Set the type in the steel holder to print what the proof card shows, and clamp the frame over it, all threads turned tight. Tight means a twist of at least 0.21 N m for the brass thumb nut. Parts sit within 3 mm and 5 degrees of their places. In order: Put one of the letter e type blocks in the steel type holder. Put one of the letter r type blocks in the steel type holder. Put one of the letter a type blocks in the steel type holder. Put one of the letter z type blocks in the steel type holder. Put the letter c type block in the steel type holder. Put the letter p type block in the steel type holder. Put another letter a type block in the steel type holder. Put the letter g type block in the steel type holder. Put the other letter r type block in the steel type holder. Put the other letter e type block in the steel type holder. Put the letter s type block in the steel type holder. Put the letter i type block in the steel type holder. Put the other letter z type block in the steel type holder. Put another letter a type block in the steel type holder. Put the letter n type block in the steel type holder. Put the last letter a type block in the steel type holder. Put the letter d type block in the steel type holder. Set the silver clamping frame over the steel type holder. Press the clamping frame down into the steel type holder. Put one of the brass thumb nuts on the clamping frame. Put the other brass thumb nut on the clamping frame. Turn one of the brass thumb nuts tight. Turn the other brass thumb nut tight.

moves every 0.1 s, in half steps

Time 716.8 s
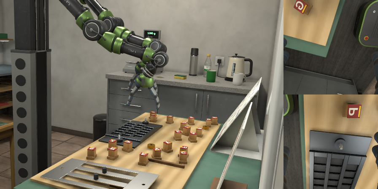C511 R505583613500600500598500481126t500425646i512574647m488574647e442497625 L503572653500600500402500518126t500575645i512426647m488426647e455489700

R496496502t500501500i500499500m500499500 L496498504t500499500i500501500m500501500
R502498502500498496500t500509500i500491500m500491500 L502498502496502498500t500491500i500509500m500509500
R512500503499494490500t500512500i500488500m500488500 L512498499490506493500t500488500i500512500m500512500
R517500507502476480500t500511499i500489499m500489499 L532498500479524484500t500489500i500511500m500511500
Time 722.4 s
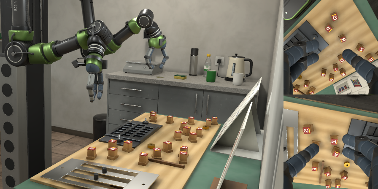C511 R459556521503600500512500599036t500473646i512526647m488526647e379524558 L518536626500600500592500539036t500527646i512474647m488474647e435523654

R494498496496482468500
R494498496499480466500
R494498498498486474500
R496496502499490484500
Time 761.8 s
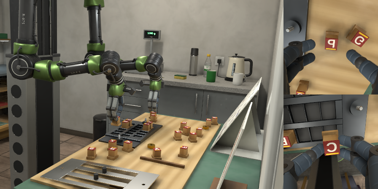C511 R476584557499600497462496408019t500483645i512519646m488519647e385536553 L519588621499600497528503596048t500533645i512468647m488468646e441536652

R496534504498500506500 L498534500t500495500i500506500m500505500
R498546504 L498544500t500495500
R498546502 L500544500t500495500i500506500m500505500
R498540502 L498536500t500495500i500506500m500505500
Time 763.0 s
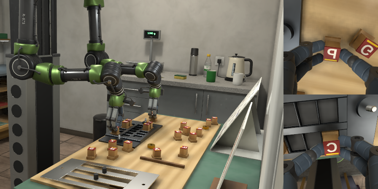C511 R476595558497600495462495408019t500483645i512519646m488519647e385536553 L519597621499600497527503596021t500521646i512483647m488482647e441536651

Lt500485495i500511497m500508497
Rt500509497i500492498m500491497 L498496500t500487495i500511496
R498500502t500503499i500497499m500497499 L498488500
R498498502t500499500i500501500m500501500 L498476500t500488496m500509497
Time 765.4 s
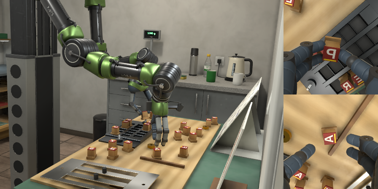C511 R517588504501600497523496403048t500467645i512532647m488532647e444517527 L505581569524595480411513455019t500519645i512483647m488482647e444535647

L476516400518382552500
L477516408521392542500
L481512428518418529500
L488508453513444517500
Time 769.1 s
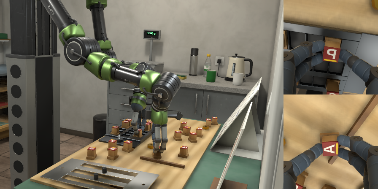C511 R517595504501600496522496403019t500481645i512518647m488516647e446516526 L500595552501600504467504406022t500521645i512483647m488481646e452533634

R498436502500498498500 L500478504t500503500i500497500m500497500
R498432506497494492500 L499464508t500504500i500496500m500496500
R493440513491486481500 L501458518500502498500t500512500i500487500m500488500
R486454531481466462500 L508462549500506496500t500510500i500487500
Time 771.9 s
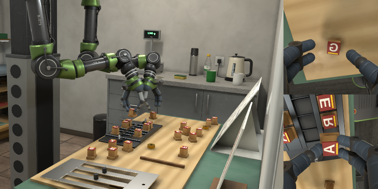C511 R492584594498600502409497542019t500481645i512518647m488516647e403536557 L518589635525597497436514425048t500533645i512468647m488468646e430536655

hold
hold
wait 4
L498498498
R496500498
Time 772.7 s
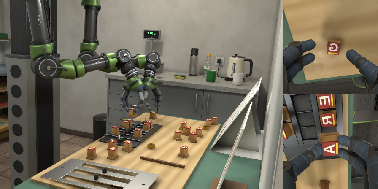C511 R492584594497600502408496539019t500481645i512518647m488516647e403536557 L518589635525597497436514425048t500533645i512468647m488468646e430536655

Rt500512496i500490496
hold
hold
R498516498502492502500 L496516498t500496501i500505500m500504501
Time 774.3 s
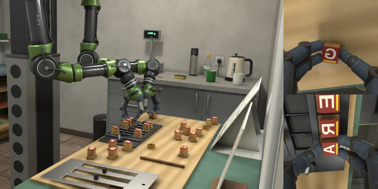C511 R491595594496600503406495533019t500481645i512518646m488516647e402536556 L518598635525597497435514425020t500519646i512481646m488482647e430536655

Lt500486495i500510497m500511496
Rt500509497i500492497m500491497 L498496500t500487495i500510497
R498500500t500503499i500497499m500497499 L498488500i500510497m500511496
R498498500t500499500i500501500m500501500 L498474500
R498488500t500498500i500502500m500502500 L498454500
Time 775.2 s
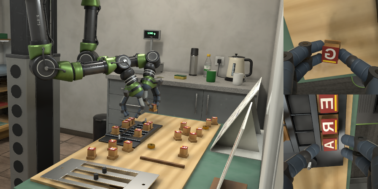C511 R491590593496600504406495534038t500471645i512526646m488526647e401536556 L517586632525597497436514425019t500518645i512482646m488483647e429536655

R489466415500542500500 L458470394500488500500
R482478366498566500500m500504500 L447480361500486500500
R477482328498586500500 L440484341500484500500
R473486305498598500500 L437486331498482500500
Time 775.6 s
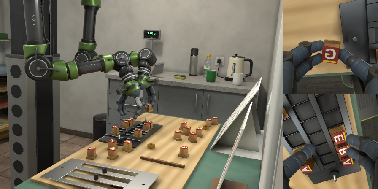C511 R489586576497600505420495560048t500467645i512532646m488532646e397536553 L511583615525597500441515421019t500518645i512482646m488483647e426535658

R472488295496602500500 L433492328498480500500
R472494291496604500500 L433496326496480500500
R470498291496606502500 L433500326496482500500
R472504291496606502500 L433504326496482500500
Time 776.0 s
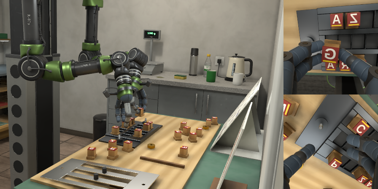C511 R485585544499600505464495593049t500467645i512532646m488532646e393536552 L500582588525597502450515415019t500518645i512482646m488483647e432536659

R472508293496606502500 L433510328498482500500
R473512301496600502500 L436512337498482500500
R474514319496590502500 L443512351498484500500
R479512362496570502500 L457510386498488500500
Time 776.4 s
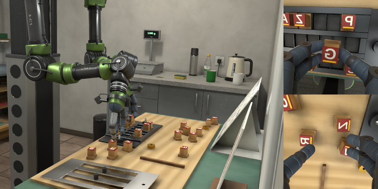C511 R480587509501600505524495597049t500467645i512532646m488532646e400536551 L490585559525597505459515410019t500518645i512482646m488483647e440536649

R485506409496546502500 L470506423498492500500
R492502453498524502500 L483502461
L491500485
hold
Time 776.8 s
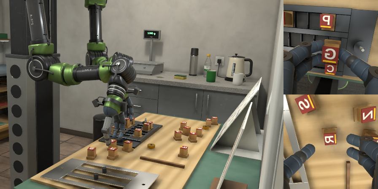C511 R479588501501600504538496593049t500467645i512532646m488532646e405535548 L487585552524597505462515409019t500518645i512482646m488483647e442535643

R500498500498502500500 L498500502498500500500
hold
hold
R500516502t500504500i500496500m500496500 L502516502498498502500
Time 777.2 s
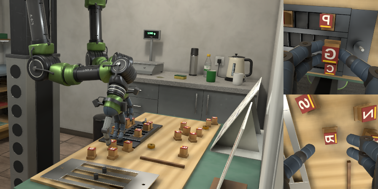C511 R479588500501600503538497592048t500467645i512532646m488532646e405535548 L487585552524597505462514409019t500518645i512482646m488483647e442535643

R500534502t500505500i500495500m500495500 L502532504
R500544504m500495500 L502544504
R500544504500502500500t500505500i500495500m500495500 L500544504500500502500
R500534502t500505500i500495500m500495500 L500538502
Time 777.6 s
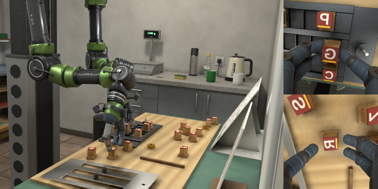C511 R479594501501600503539497592036t500473645i512526646m488526646e405535548 L487592552523597504462513408019t500518645i512482646m488483647e442535643

R498526502i500495500m500495500 L500530502
Rt500504500i500495500m500495500 L500524502
R498506502t500504500i500495500m500495500 L498520502
Rt500504500i500495500m500495500
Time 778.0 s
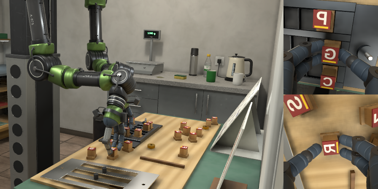C511 R479597501501600503539497592025t500478645i512520646m488520646e405535548 L487596552523597504462513408019t500518645i512482646m488483647e442535643

Rt500504500i500495500m500495500
Rt500504500i500495500m500495500
Rt500500501i500499500m500499500
Rt500505499i500497499m500497499
Rt500510496i500493497m500493497
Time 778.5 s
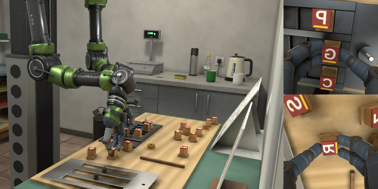C511 R479597501501600503539497592021t500479646i512518647m488518647e405535548 L487596552523597504462513408019t500518645i512482646m488483647e442535643

Rt500513494i500491496m500490496
Rt500512495
R500498502t500512496i500490497m500489497
R500498504
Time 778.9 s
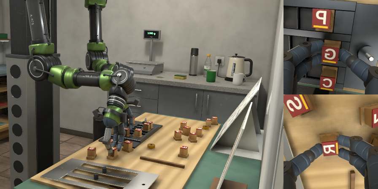C511 R479597501501600503539497592019t500481645i512517646m488517647e405535548 L487596552523597504462513408019t500518645i512482646m488483647e442535643

hold
hold
hold
R500488502 Lt500491497i500508498m500509497
R500474502 L500498502t500497499i500503499m500503499
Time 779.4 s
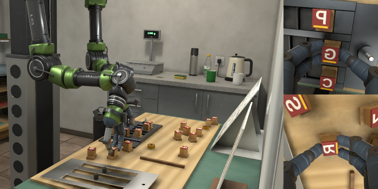C511 R479597501501600503539497592019t500481645i512517646m488517647e405535548 L487596552523597504462513408019t500518645i512482646m488483647e442535643

R500452502 L500488502t500501500i500499500m500499500
R500436504500498500500 L500478502t500502500i500498500m500498500
R501432514500490500500 L502460502t500503500i500497500m500497500
R504440532500474500500 L508448503498504500500t500504500i500496500m500496500
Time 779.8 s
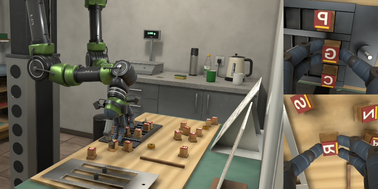C511 R480588501501600503538497592019t500481645i512517646m488517647e405535548 L487594552523597504462513408024t500521645i512480647m488480647e442535643

R510454573500444500500 L536450507498520500500t500511500i500488500m500488500
R519466614500414500500 L571460512496538502500t500511500m500488500
R524476650500388500500 L619472517496562504500
R529484669500374500500 L655480522494580504500
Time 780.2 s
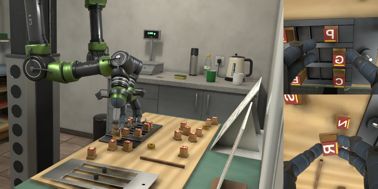C511 R482582516500600503500497600019t500481645i512517646m488517647e399536551 L496587553522597499447512416046t500532645i512469647m488469647e445535641

R530494679500364498500 L681488524492594505500
R530502681502362498500 L689496527491598507500
R529510673502370498500 L681504524493596508500
R526514658502382498500 L663510523493586508500
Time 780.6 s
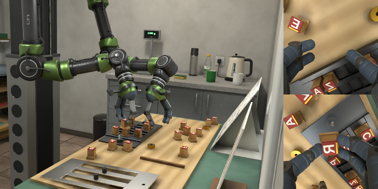C511 R488582543497600502433497574019t500481645i512517646m488517647e392536552 L525587556515598486412507452049t500533645i512468647m488467647e466528629

R519514622502408498500 L623508518496566506500
R512510583502438498500 L581506514498546504500
R504506546502466498500 L539502509
L516500505500512500500
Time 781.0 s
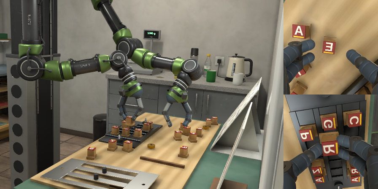C511 R491584559497600501409497541019t500481645i512517646m488517647e391536552 L542588558507598480402503481049t500533645i512468647m488467647e485515621

hold
R498500502502498500500
hold
hold
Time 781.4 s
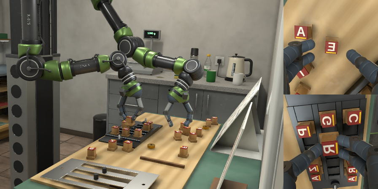C511 R490584560497600501408497538019t500481645i512517646m488517647e391536552 L542588558507598480402503482049t500533645i512468647m488467647e486514620

R500516500504498502500 L498516500t500497500i500503500m500504500
R498532500508498505500 L496532500t500495500i500505500m500506500
R498544500 L496542500t500495500i500505500
R498544500 L496542500t500495500i500505500m500506500
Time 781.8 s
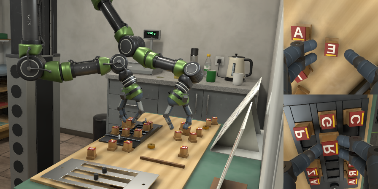C511 R491588560495600504408494538019t500481645i512517646m488517647e391536552 L542592558507598480402503482041t500529645i512472647m488472647e487513619

R498538500 L496534502t500495500i500505500m500506500
R498532500 L498524502t500495500i500505500m500506500
R498526502 L498514502t500495500i500505500m500506500
R498520502 Lt500495500i500505500m500506500
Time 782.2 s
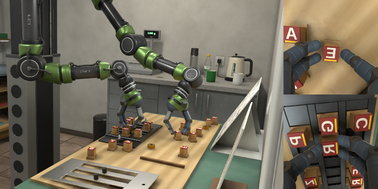C511 R491594560495600505408493537019t500481645i512517646m488517647e391536552 L542597558507598480402503482028t500523645i512477647m488479647e489511618

Lt500495500i500505500m500506500
Lt500495500i500505500m500506500
Lt500501500i500505500m500501499
Lt500497499i500502499m500503498
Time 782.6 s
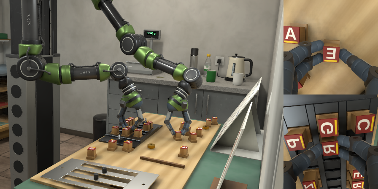C511 R490595560495600505408493538019t500481645i512517646m488517647e391536552 L542597558507598480402503482021t500520646i512482647m488482647e489511618

Rm500489495 Lt500492497i500505498m500507497
Lt500486495i500507497m500510497
Rt500509498i500492498m500491497 L498496502t500486495i500509497m500511497
Rt500503499i500497499m500497499 L498488502
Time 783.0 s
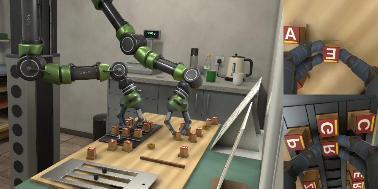C511 R491595560495600505408493538019t500481645i512517646m488517646e391536552 L542598558507598480402503482019t500519645i512482646m488483647e489511618

R498498502t500499500i500501500m500501501 L498474502
R498490502t500498500i500502500m500502500 L498454502m500511496
R498478500t500497500i500503500m500503500 L496436502500498500500
R496462498500502500500t500496500i500504500m500504500 L485432509500490500500
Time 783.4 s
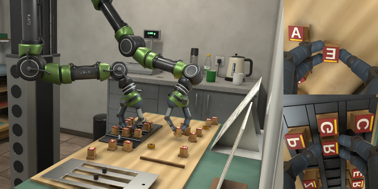C511 R491594560495600505408493537024t500479645i512520647m488520647e391536552 L542592558507598480402503482019t500519645i512482646m488483647e487514620

R493452491500506500500t500488500i500512500m500513500 L470438522500480500500
R484456471500518500500i500511500 L440454544500460500500
R474468450498532500500 L415466566500442500500
R458476419498550500500i500504500 L385478585500422500500
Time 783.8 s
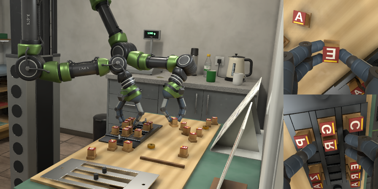C511 R489588556495600505411493544046t500468645i512531647m488531647e390536552 L536584563510598482406504465019t500519645i512482646m488483647e475524628

R443480385496572500500 L360486603498404500500
R431484358496588500500 L347498613498396500500
R424488344496598500500 L345508612498396500500
R420496337496602500500 L370512594498412500500
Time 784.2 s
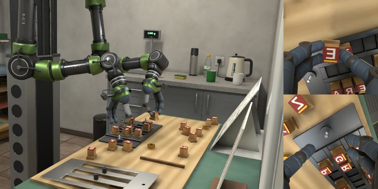C511 R479585537498600506437494577048t500467645i512532647m488532647e383535553 L514583580519598490436504423019t500519645i512482646m488483647e444536649

R421504333496602502500 L409510567500436500500
R422510338496600504500 L447506540500462500500
R428516346496594504500
R440514373496578504500 L489504507500492500500
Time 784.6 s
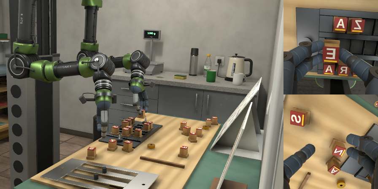C511 R467586511500600506486494599048t500467645i512532647m488532647e384535556 L502584589521598495461504408019t500519645i512482646m488483647e429536660

R455512410496556502500
R472506446496534502500 L498500502
hold
hold
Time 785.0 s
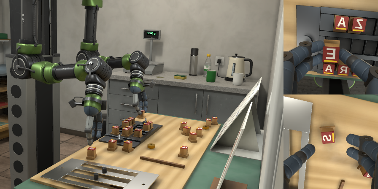C511 R461588499501600504511496599048t500467645i512532647m488532647e387536556 L502585589521598495462504408019t500519645i512482646m488483647e429536660

R496500498
hold
hold
hold
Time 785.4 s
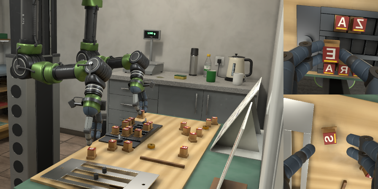C511 R461588499500600504512496599048t500467645i512532647m488532647e387536556 L502585589521598495462504408019t500519645i512482646m488483647e429536660

R498516502t500505500i500495500m500494500 L498516500502504502500
R498532502 L498534500504506502500
R498544502i500495500m500494500 L500544500504506502500
R498544502t500505500i500495500m500494500 L500546500
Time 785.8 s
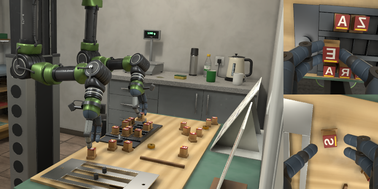C511 R461592499500600504512496599039t500471645i512528647m488527647e387536556 L502589589520598496460505409019t500519645i512482646m488483647e430536660

R498536502t500505500i500495500m500494500 L500538500
R498524502t500505500i500495500m500494500 L498532502
R498514502t500505500i500495500m500494500 L498524502
Rt500504500i500495500m500494500 L498520502
